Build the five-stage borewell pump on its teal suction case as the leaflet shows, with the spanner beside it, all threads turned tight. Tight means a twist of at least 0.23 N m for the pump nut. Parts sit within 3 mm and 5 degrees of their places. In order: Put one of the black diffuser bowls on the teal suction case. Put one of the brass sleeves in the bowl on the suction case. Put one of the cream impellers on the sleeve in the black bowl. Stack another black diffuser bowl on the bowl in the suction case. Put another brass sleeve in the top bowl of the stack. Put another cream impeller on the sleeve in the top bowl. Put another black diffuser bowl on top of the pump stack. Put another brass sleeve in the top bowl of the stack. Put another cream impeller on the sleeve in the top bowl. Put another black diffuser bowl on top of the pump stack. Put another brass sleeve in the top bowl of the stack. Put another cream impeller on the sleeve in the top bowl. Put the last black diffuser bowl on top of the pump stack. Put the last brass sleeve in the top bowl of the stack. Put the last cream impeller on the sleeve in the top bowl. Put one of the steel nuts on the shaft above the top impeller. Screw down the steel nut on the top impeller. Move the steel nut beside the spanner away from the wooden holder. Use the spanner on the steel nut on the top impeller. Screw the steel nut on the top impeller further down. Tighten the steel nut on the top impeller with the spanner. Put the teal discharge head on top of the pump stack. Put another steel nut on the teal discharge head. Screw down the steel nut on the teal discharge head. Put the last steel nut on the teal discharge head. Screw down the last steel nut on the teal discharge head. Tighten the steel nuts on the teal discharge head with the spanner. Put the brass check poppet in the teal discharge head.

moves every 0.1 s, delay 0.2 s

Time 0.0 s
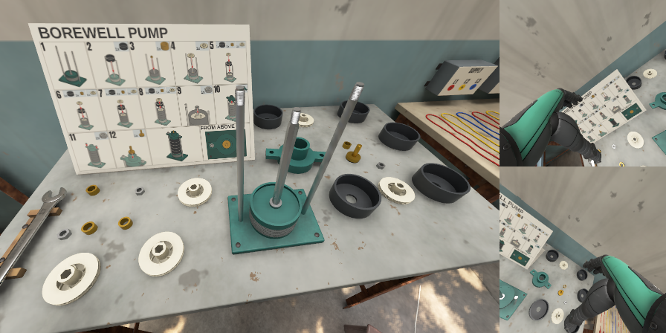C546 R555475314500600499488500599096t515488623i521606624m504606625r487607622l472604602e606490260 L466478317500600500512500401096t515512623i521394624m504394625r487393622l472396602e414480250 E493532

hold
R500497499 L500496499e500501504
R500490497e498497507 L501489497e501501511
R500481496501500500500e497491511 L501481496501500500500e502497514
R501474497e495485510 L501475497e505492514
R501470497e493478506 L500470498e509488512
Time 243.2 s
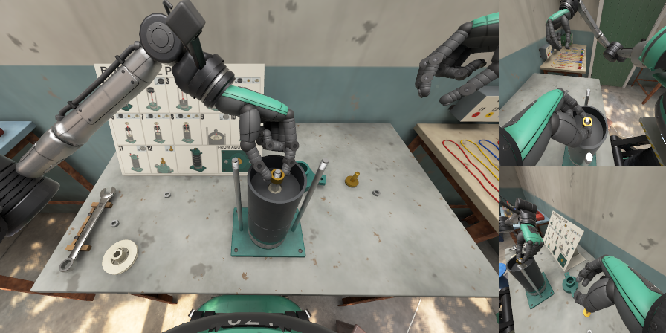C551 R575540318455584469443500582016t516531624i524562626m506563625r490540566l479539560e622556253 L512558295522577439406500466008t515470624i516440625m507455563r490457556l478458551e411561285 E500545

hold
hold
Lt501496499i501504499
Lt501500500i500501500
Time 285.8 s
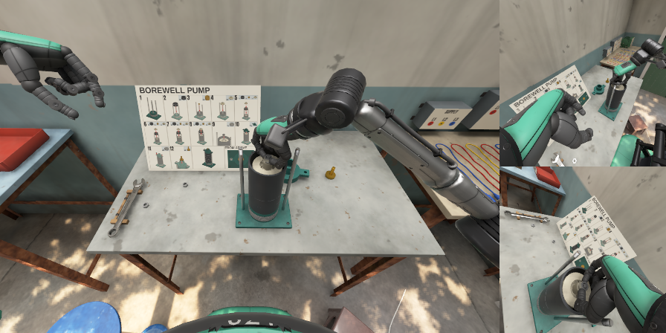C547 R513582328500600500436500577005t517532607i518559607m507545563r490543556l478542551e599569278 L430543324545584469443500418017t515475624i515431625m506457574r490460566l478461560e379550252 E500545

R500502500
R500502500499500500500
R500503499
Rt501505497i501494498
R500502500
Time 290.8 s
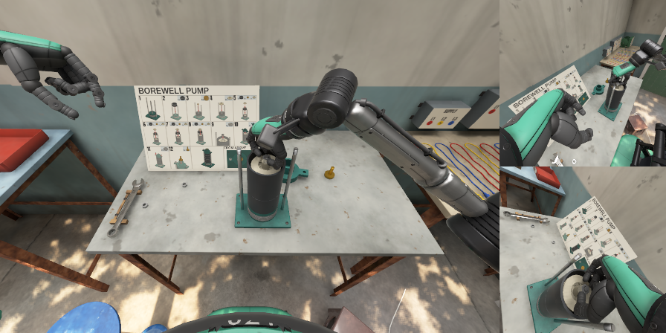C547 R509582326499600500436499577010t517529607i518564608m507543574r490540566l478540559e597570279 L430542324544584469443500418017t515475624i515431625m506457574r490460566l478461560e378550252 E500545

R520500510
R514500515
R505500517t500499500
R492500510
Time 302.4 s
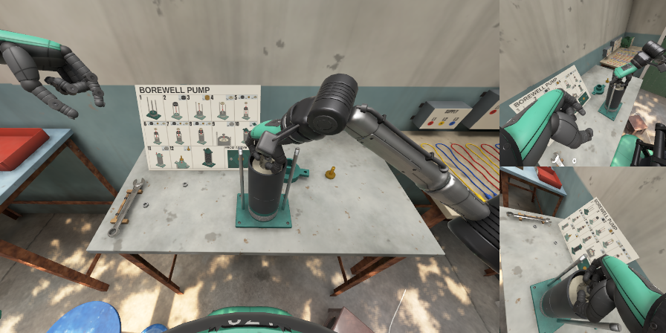C547 R511583326500600500436500577009t518530606i518564608m507543574r490540566l478540559e598570279 L430543324545584469443500418017t515475624i515431625m506457574r490460566l478461560e379550252 E500545

R504488508t499499500
R501491508
R499494506
R499496505
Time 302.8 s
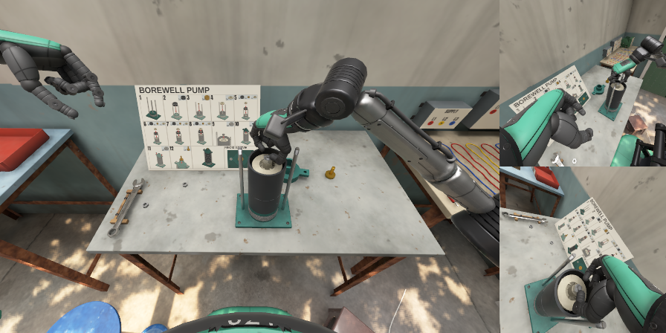C547 R512578330500600500436500577011t518529606i518565608m507543574r490540566l478540559e597568280 L430542324544584469443500418017t515475624i515431625m506457574r490460566l478461560e379550252 E500545

hold
R501499501
hold
hold
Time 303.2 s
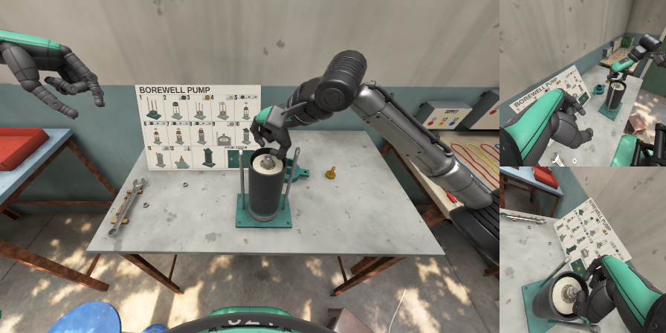C547 R513577332500600500436500577011t518528606i518565608m507543574r490540566l478540559e597567281 L430542324545584469443500418017t515475624i515431625m506457574r490460566l478461560e379550252 E500545

R500500500
hold
hold
hold
R501500500
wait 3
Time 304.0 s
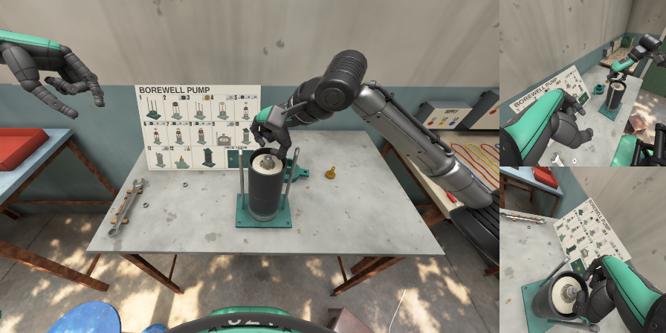C547 R513577332500600500436500577011t518528606i518565608m507543574r490540566l478540559e597567281 L430542324545584469443500418017t515475624i515431625m506457574r490460566l478461560e379550252 E500545

Lt500501500i500498500
Lt499509502i499489502
Lt499521501i499476501
Lt500530499i500470498
Lt501527497i501476496
hold
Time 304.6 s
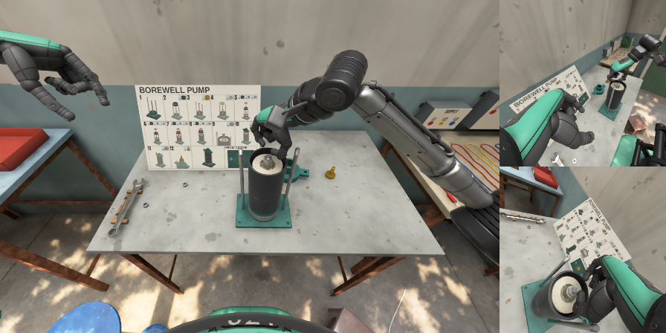C547 R513577332500600500436500577011t518528606i518565608m507543574r490540566l478540559e597567281 L430542324545584469443500418033t515485626i514418627m506457574r490460566l478461560e379550252 E500545

Lt500507498
hold
hold
hold
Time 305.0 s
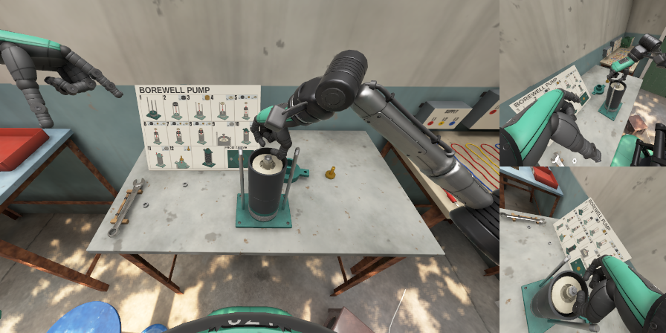C547 R513577332500600500436500577011t518528606i518565608m507543574r490540566l478540559e597567281 L430542324545584469443500418071t515512623i515395624m506457574r490460566l478461560e379550252 E500545

hold
R502491500 L500510500501498502500t500489502i500512502
R506482499499500501500 L501522500503496505500t500484501i500517499
R515473498497501504500 L501536500505493509500t500485498i500516495
R525468497494502507500 L501546500507491512500t500489492i500512487e495505472
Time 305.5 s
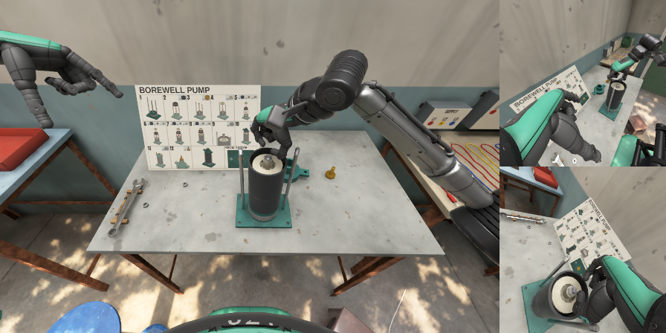C547 R513576332500600500436500577011t518528606i518565608m507543574r490540566l478540559e597567281 L430544324544585470443500418067t515510623i515398624m506457574r490460566l478461560e379549251 E500545

R536468495493502509500 L501551500507489513500t501488484i501512485e499517474
R543472493492502510500 L500553500508488514500t501490486i501511490e503525476
R548481490491501510500 L497555500507489514500t500490490i501510495
R551487488491501511500 L495556500505490514500t500490497i500505499
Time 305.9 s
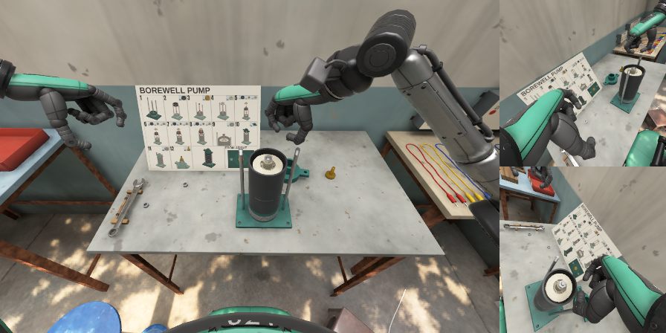C547 R522565331491599494438499578011t518528606i518565608m507543574r490540566l478540559e603563279 L430561325534592482454500411036t516490616i516420612m506457574r490460566l478461560e377552241 E500545

R553494488491502511500 L493558499504491515500t500495499i500503499m500500499r500500499l500500499
R554498490491502510500 L491558498505491516500t500501499i500501500m500499500r500499500l501500500
R555502494491501510500 L490558498505491516500t500499499i500502500
R554505498492501510500 L490558499505490515500m500500501r500500501
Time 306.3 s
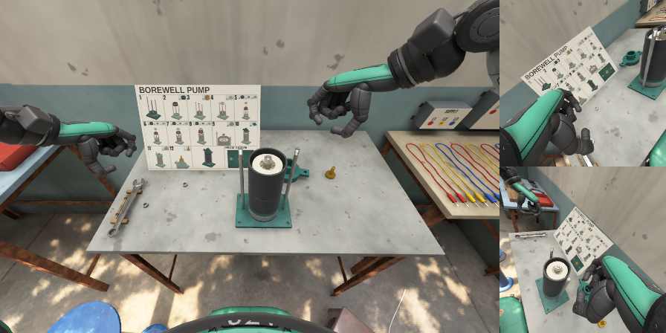C547 R541558326476596483440499580011t518528606i518565608m507543574r490540566l478540559e615562265 L427584326517598493467499406020t516478607i517429608m506457574r490460566l478461560e379561232 E500545

R552507502492502510500 L491558500504489515500
R548507504493502509500 L492558502502488515500i500502500
R538506504494501506500 L493557503501488515500t501495499i501506498m500500498r500500498l500500498
R527505503496500504500e502497495 L494554504502489514500t501500500i500501500m500500499r500500499l499500500
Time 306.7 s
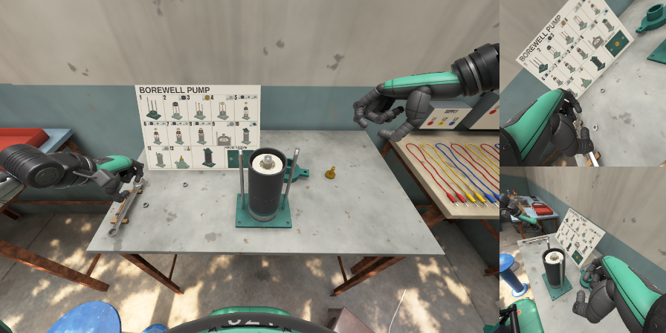C547 R565559324460588473442499582011t518528606i518565608m507543574r490540566l478540559e622561250 L422611326494600501483500401018t516477606i517431608m506456575r490460566l479461560e382568227 E500545

R514503502498500502500 L496543503502491511500t501499501i500498501
L498529502501494507500m500500501r500500501l500500501
L498516501500497504500i500499500
L499509500500498502500
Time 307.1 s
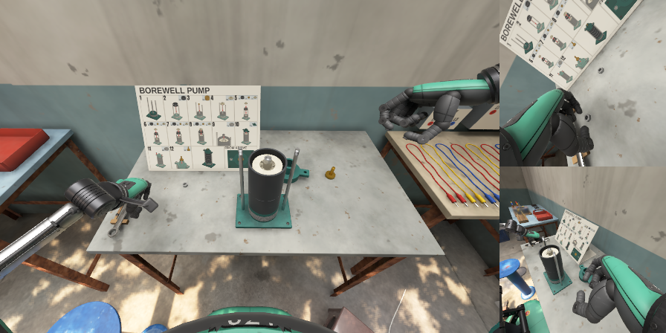C547 R574561325455584469443499582011t518528606i518565608m507543574r490540566l478540559e623560248 L419631327477597501497500400016t517475606i517432608m506457573r490460565l478461560e389579228 E500545

R500500500 L499504500
L500502500
L500500501500500501500
L500500500
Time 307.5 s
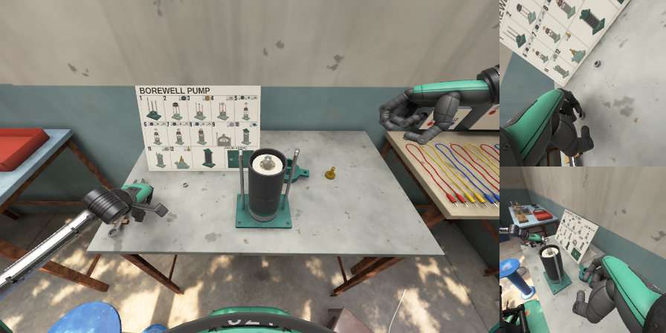C547 R574561325455584469443500582011t518528606i518565608m507543574r490540566l478540559e623560248 L419634328475597500500500400016t517475607i517432608m506457574r490460566l479461560e390580228 E500545

hold
hold
L499501503500497500500
L498502506500493500500
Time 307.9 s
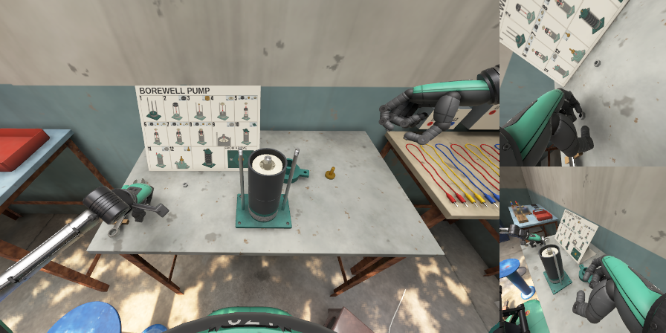C547 R574561325455584469443500582011t518528606i518565608m507543574r490540566l478540559e623560248 L419634328474597500500500400016t517475607i517432608m506457574r490460566l479461560e390581228 E500545

L498504509500491500500
L498505509501490500500
L497505508501493500500
L496504505500496500500
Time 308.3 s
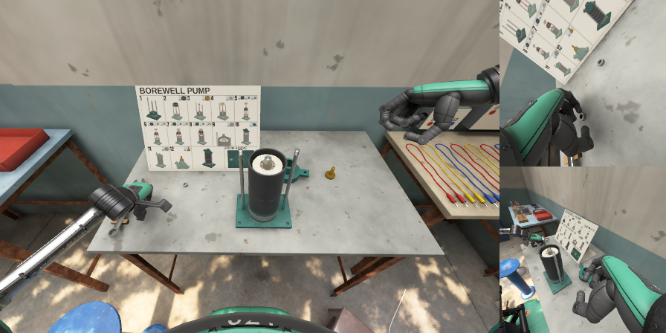C547 R574561325455584469443500582011t518528606i518565608m507543574r490540566l478540559e623560248 L418636330474597497509500400016t517475607i517432608m506457574r490460566l479461560e394585231 E500545

L497503502
L499501501
hold
hold
